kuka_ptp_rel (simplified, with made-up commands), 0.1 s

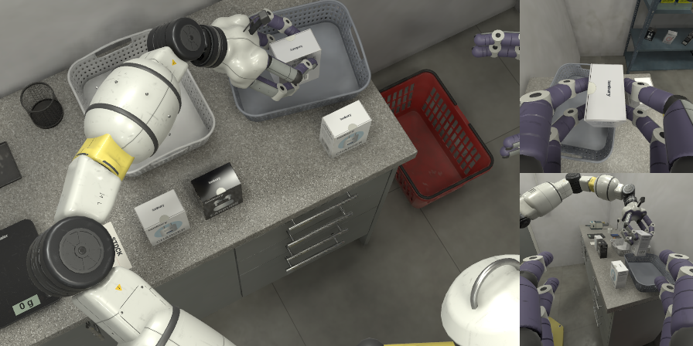R joints 53 27 -18 95 115 -84 45, 688 -117 307, -11 98 -18, 99 13 7, 202, tips 29 -117 235, 29 116 235, -29 116 235, -29 -116 235. L joints -47 134 42 86 -17 51 -153, 834 300 244, 26 -70 -67, -93 -36 2, 54, tips 29 39 234, 29 -41 234, -29 -41 234, -29 38 234. Torso joints 589. Camera -51 389 1778, 37 0 -93, -4 -100 -1

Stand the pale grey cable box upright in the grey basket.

R: PTP_REL {A1 0.04, A2 -0.03, A3 -0.03, A4 -0.06, A5 -0.02, A6 0.00, A7 0.00}
L: PTP_REL {A1 -1.55, A2 1.44, A3 -0.26, A4 -1.67, A5 0.40, A6 -1.72, A7 0.58}
L: GRIP(39.4)
